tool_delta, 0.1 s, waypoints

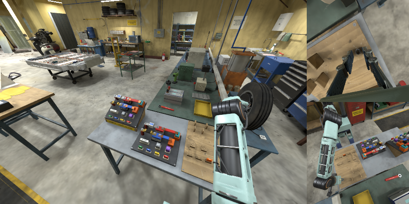R 539 662 491, 0 100 0, 82 -1 -58, 30. Base. Camera 691, 0 59 81, 100 0 0

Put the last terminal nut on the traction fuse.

R500500505500500500500 B500500500
